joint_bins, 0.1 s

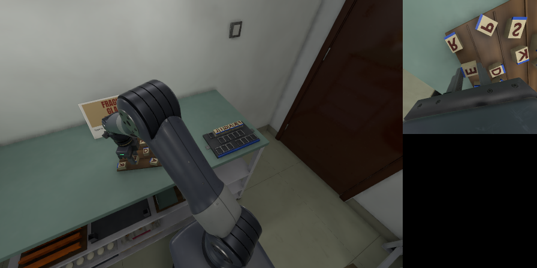R joints -24 46 75 0 59 138, 530 211 907, 0 0 -100, 91 -41 0, 34. Torso joints 496. Base. Head -26 47. Camera 13 119 1522, 61 -31 -73, -45 -90 0

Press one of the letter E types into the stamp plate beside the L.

133 123 131 128 130 122 56 128 128 128 128 128 128
